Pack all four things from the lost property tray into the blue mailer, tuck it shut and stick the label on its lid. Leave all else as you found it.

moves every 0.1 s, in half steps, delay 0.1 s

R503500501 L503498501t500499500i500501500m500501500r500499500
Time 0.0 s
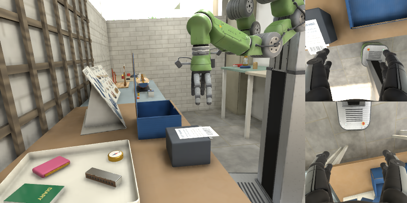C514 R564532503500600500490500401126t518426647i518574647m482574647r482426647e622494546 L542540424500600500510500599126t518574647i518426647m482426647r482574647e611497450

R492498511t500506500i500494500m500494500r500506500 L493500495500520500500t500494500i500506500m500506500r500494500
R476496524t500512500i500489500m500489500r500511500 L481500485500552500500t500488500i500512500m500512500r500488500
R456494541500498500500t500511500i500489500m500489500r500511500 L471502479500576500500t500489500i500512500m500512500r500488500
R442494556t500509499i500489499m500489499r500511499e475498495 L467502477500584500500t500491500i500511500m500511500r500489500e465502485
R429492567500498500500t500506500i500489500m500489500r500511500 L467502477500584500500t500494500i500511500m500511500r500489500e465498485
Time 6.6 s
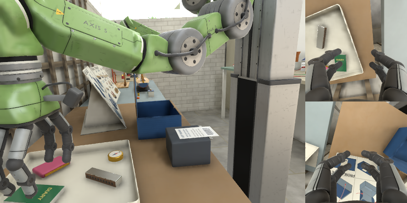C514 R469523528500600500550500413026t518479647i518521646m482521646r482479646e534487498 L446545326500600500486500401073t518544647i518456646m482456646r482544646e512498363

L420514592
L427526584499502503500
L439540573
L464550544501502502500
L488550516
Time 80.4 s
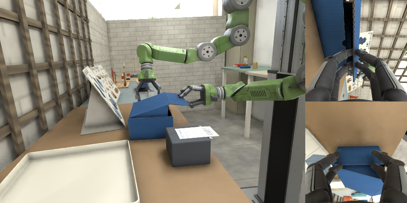C514 R491554486500594465600500502076t518454646i518546647m482546646r482455646e568500508 L528546457400503498497400500000t518504646i518490646m482490646r482504645e623521392

Rm500500501
Rr500498501
L502498499
Rr500497501 L502490499
L499478498
L493464499
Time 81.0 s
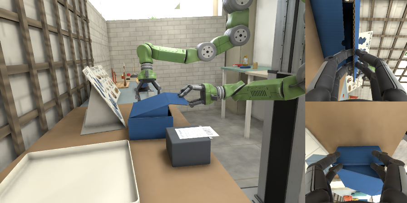C514 R491554486500594465600500502076t518454646i518546646m482546646r482455646e568500508 L528545457400503498497400501000t518504646i518490646m482490646r482504645e623520391

Rm500500501r500496501 L488454499
L486452499
L483454498
Rm500500501r500496501 L478454498
L474456498
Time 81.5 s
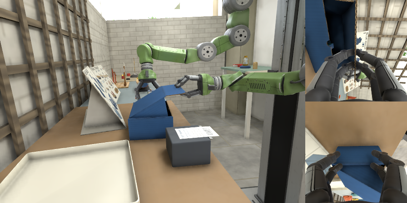C514 R491554486501593465600500502076t518454646i518546646m482546646r482455647e568500508 L524533456400504498496400500000t518504647i518491646m482491646r482504646e624519392

L472458499
Rr500496501 L470460498
Rm500501501 L465466498
Rr500495500 L462470497
L465484498
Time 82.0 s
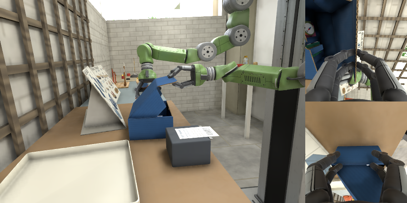C514 R492554486500593465600500502076t518454646i518546646m482545647r482455647e568500508 L516523456400504498496400500000t518504647i518491645m482491645r482504646e624519396

L471498497
Rm500502501 L487512498
L504524498
L513540500
L516550500
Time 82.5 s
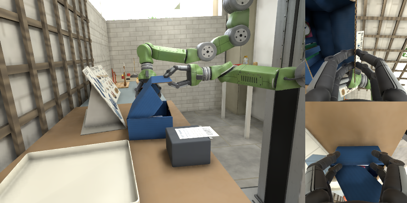C514 R492554486501594465600500502076t518454646i518546646m482545647r482454646e568500508 L514526456400503498497400500000t518504647i518491646m482491645r482504646e624520397

Rm500503501 L516554500
L516554500t500482490r500480489
L511546499
Rm500504500 L506538499
L500522500
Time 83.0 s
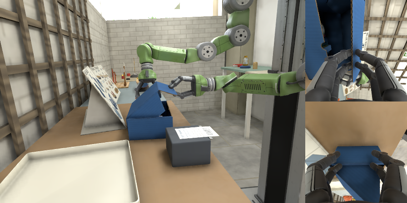C514 R492554486501594465600500502076t518454646i518546646m482545647r482453646e567500508 L519537456400502498498400500000t518503646i518490647m482490646r482504645e624520395

Rr500497501 Lt500483491i500525487m500525487r500481490
Rm500505500 L496508500
hold
R502514499
R502516499 L488504499500500500500
R502518499 L484502500500502504500
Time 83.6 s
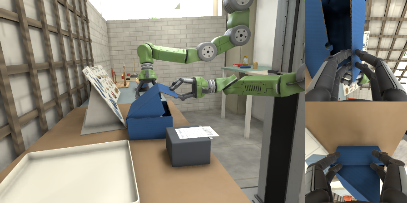C514 R492554486500594465600501502076t518454646i518546646m482546647r482454647e568500508 L519538456400502498498400501000t518503646i518489647m482490647r482504645e624521396

R502520499 L475496500500500509500i500526485m500525486
L469494501501500511500
Rr500498500 L464496501501500511500
Rm500504501r500499500 L464498501501500511500
L462498500499500512500
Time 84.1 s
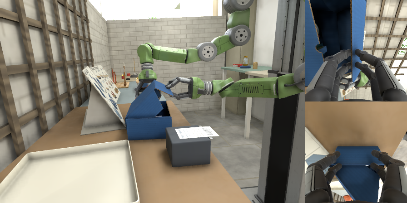C514 R492554486500593464600501502076t518454646i518546646m482546646r482452647e568500508 L513535456400492499508400500000t518503646i518489647m482490647r482504645e622522400

L462500500498500510500
Rr500500501 L466502500499500507500
L470502500500498504500
L480506501501498502500
R504518498r500500501
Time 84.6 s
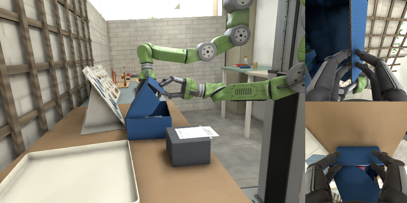C514 R491554486500593464600501502076t518454646i518546647m482547646r482453646e567500508 L507533456402481499519402501000t518503646i518489647m482490647r482505645e619523404

hold
Lt500484491r500481491
Rm500503501r500501501 L496508500t500488494i500520490m500520490r500485494
L500510500501500493500t500496498i500507497m500507497r500495498
L509512500499500489500t500501500i500499500m500499500r500501500
L518514500500500487500t500501500i500499500m500499500
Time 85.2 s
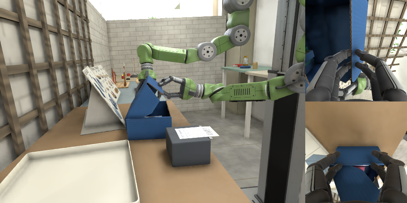C514 R491554486500593464600501502076t518454646i518546646m482547647r482453647e568500508 L507533456402482499518402500000t518504646i518488647m482489647r482505645e620523403

R504516500 L524512498501500486500t500502500i500499500m500499500r500502500
R505500504504502498500 L527510499501502486500t500502500i500498499m500498499r500503500
R503478510504504498500m500501500 L527510499500502487500t500507500i500495499m500495499r500506500
R485454515504514498500m500499500r500501500 L524510498499502489500t500514499i500490499m500490499r500514500
R467436520503524496500m500498499 L520506499501500493500t500521499i500486500m500486500r500521501
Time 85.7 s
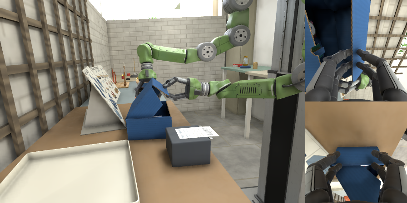C514 R491551488500594465600500499076t518454646i518546646m482549647r482454647e567499508 L513536456400494500506400501010t518511647i518485647m482485647r482511646e624521398

R450426525504532495500m500498499 Lt500525498i500484500m500484500r500526500
R438420524506540494500 L506500499i500490500m500490500r500522499
R439426512508546494500m500499500 L502500499t500504501i500496500m500496500r500515499
R451440492508548494500 Lt500495501r500506499
R470462461509558491500 Lt500501502r500498501
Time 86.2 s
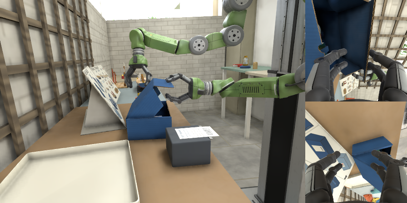C514 R476533492494596471594495465076t518454646i518546646m482546646r482454647e555489508 L515537456400496500504400500051t518536646i518469647m482470647r482540645e624521397

R484478436510570490500 Lt500503500r500490501
R494492417510576490500 Lt500495499i500509498m500509498r500491500
R499498405511576492500 Lt500485497i500519495m500519495r500483498
R504502401510576490500 Lt500479495i500526491m500525491r500477494
R506506404510576490500 Lt500485496i500518493m500518493r500482495
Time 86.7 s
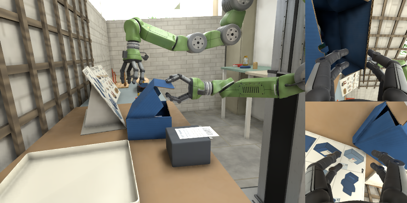C514 R473529473489598487553495416076t518454646i518546646m482546647r482454647e552489495 L515537455400496500504400500030t518527645i518481644m482481644r482528645e624521397

R512514412509566491500 Lt500490499i500510498m500510498r500489498
R519520420508554494500 Lt500498502i500500503m500501503r500500502
R522522434504542495500 Lt500501503i500496505m500496505r500504503
R518520449503532496500 Lt500501502m500496504r500505503
R513512473501518497500 Li500497503m500497503
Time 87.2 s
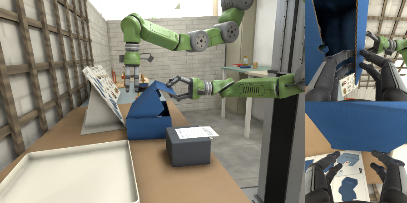C514 R477534453492600499505500400076t518454646i518546646m482546647r482454647e551488483 L515537455400496500504400500009t518517645i518492643m482492643r482518644e624521397

R507504492 Lt500505502i500487503m500487503r500503502
Lt500512502i500482503m500482503r500508502
Lt500517501i500482501m500481501r500510501
Lt500514500
Lt500504500i500494500m500494500r500505500
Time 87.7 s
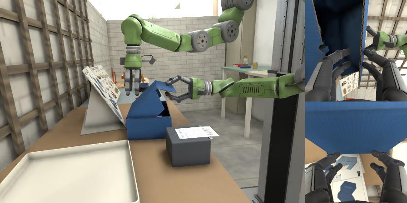C514 R478535450493600500500500400076t518454646i518546646m482546647r482454647e551488482 L515537455400496500504400500041t518531647i518474646m482474647r482528647e624521397

Lt500498500r500502500
Lt500496500
Lr500499500
R501500502 L503500501499500498500
R490504498499500498500 L507496501500500487500t500499500
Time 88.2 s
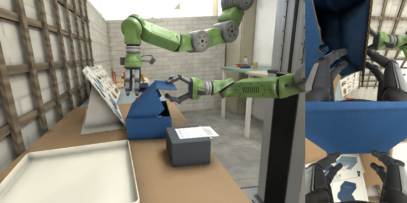C514 R477535450493600500500500400076t518454646i518546646m482546647r482454647e551488482 L515537455400496500504400500044t518531647i518470647m482470647r482531647e624521397

R476510493499500494500 L515492499499500473500
R462520493 L521488500501500463500
R452536496501500497500 L521488500501500459500
R454552502 L519490501499500460500
R461562503 L519490501499500460500
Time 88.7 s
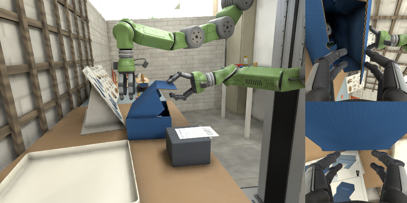C514 R469541449497600500500500400076t518454646i518546646m482546647r482454647e540480479 L519536455403524500476403500044t518530647i518470647m482470647r482530647e626517394

R477564503 L522490502501500459500
R489558501 L522490502501502459500
R499544503 L515500503500502466500
R505526502 L505512502499500478500
R510512502 L496522502501500488500
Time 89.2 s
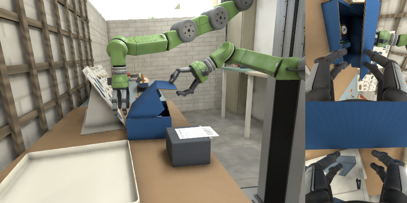C514 R464556449497600500500500400076t518454646i518546646m482546647r482454647e536477478 L523535455416555501445416500044t518530647i518470647m482470647r482530647e624515397

R512504501 L490530503500500496500
R510500502 L488532502
L483530502
L481528499r500501500
L479526500
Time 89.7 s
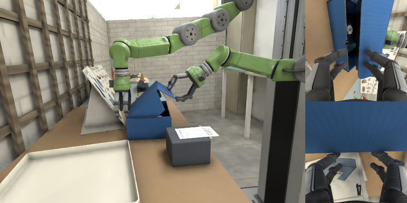C514 R465557449496600500500500400076t518454646i518546647m482546647r482454647e538480479 L520543455418557501443418500044t518530647i518470647m482470647r482529646e624516399

Rt501500500 L480524501
L480522501
L480518501
Rt500501500 L482514500t500501500
L487512500
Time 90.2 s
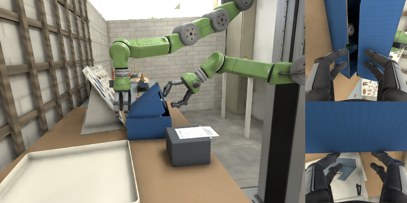C514 R465557449496600500500500400076t519454646i518546646m482546647r482454647e538480479 L515549455418557500443418500043t518529646i518470647m482470647r482530646e622517402

L491514500
L494512501t500502501
L496508502
hold
Lt500502501
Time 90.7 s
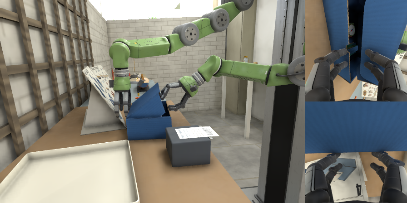C514 R465557449496600500500500400076t518454646i518546646m482546647r482454647e538480479 L513551455418557500443418500043t518529646i518470647m482470647r482530646e621518403

hold
Lt500503501
hold
R503488501
R500472500t501500501 L503498501
R504454500 L505496502
R512442501 L505496502t500502500
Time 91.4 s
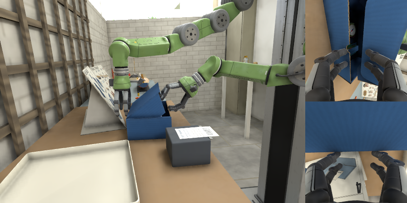C514 R465553449496600500500500400076t519454647i518546647m482546647r482454647e539480479 L513551455418557500443418500044t518530647i518470647m482470647r482530646e621518403

R532444501 L505496502
R553444501t499500499
R569460502501500502500 L505498502
R573474502501500506500
R557492501500500504500 L503498501
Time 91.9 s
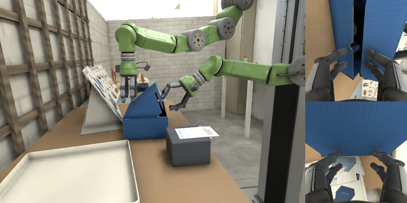C514 R477541449494600500500500400076t518454647i518546647m482546647r482454647e552491482 L514551455418557500443418500045t518532647i518470647m482470647r482530646e622517402

R532502501 Lt500499500
R516512500 L498500501
R512516501 L498504501
R512516501 L503506501
R512514501 L507508501t500504501
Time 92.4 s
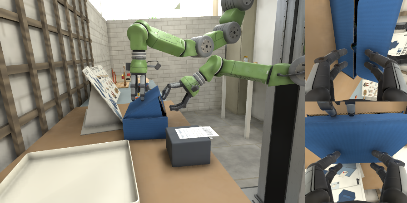C514 R483541449493600499500499400076t518454646i518546646m482546647r482454647e556495483 L514551455418557500443418500042t518528646i518470647m482470647r482530646e622517402

R512514501 L508510502
R512514501 L507510501t500504501
R512514501t501500501 L507510501t500504500
R510514502 L509510500
R507510501i500500501
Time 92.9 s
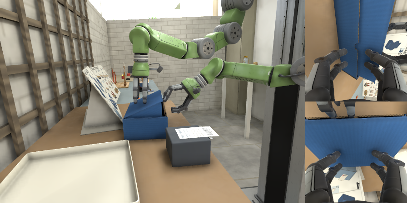C514 R485544449493600499500499400076t518454647i518546646m482546647r482454647e558497483 L516554455418557500443418500044t518531647i518470647m482470647r482530646e623518401

L503502501
Lt500500501
Lt500499501
Rt500500499
L509498500
Re503492501 L521494500e503502496
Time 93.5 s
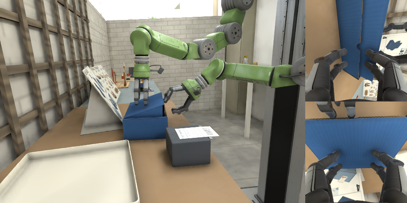C514 R486545449493600499500499400076t519454647i518546647m482546647r482454647e558497483 L516555455418557500443418500044t518531647i518470647m482470647r482530646e623518401

R505508502 L531490499t500499499
R507518501501500502500i500500499 L536488495
R510524502 L535492486500500504500
R509522500 L530492475499500512500
R507522501 L524496469500500516500
